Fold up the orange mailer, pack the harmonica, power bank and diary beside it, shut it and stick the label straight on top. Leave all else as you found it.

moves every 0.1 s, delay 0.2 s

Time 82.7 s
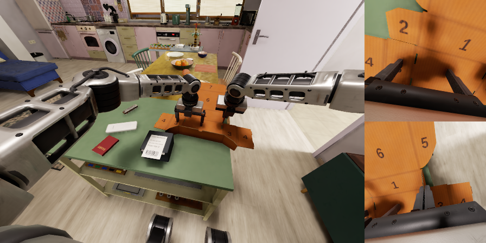C543 R556594360510592539597500474002e593522285 L513605360502600509597500474110e454535315

L500516503
R499505497 L500519503
R499505495499499499500 L500521503
R498507489499500499500 L500522503
R496510483498501500500
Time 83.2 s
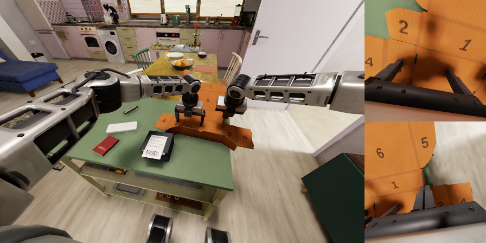C543 R556594360511591541597500474002e594523286 L514605361502600508597500474110e455536315

R494513479496500500505e504496497
R493517476
R493519478493498500505
R494519481
R496516487
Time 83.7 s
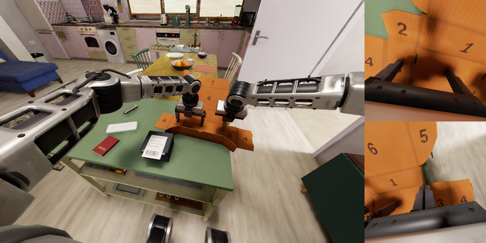C543 R555595355512589545596501472003e596521284 L514606361502600508596500472110e455536316

R497514490
hold
hold
hold
R497514491494500501500
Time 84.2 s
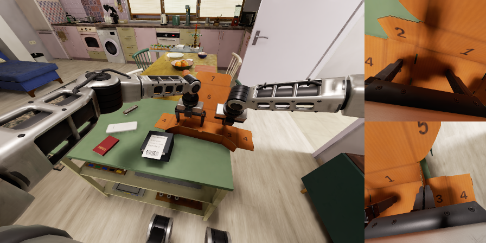C543 R555597352512589543596500473002e597521284 L514605361502600508596500472110e455536316

R497517488495501501500
R496521484495501500500
R496526481493501500500
R496528482
R497528485494501500500
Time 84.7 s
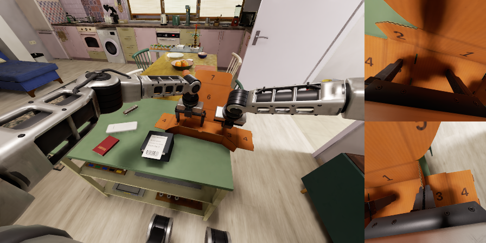C543 R554599350513589544596501471003e597522284 L514605361502600508596500472110e455536316

R498526488
R499523490
R500519492494500501500
hold
hold
R500520493 L499520504
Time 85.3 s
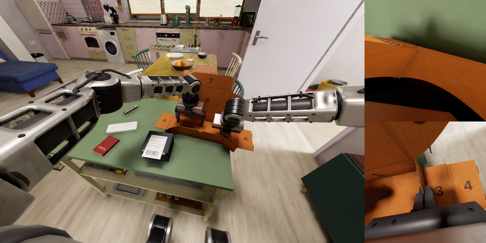C543 R553604347513589543595500470002e597525284 L514606361503600508596500472110e456536316

R500520494 L499518503501497500500
R501520497 L499515503
R501520500494499501500 L500513503
R503520504494497501500 L501512504500496500500
R505520508495496501500 L502512506500494500500
R506520510496496500500 L503512507500494500500
R507520511496496500500e494507504 L503512507500494500500
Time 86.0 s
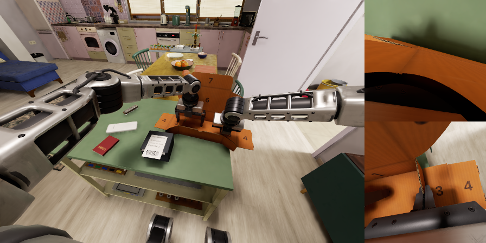C543 R553604348512590542596500473002e597525284 L514605362502600509597500475110e456536316

R506520509497497500500 L502512505500495500500
R506520507498498500500 L502512504
L502512503500498500500
hold
hold
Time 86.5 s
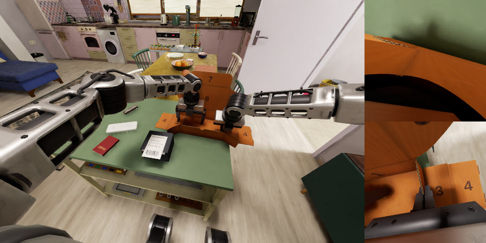C543 R554604352509591541598500478002e597525285 L515605363502600509598500481110e459537315

L499505502500499500496
L497497503
R503520500 L492487504501499499496
R503520498 L486478507502499497496e477483502
R503521498 L475485512503500493496
L466496518504500489496
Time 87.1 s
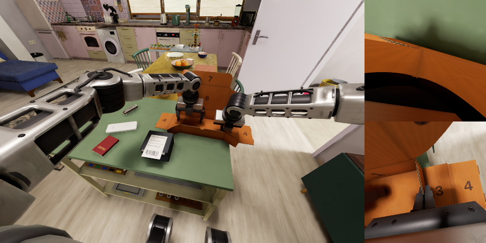C543 R554604351509591541598500478002e597525284 L513602363502600510598500481103e456535315

L459504521505500486496
L457505523506501486496
L457506524506501485496
L463506525505500485496
L478506529504499485496
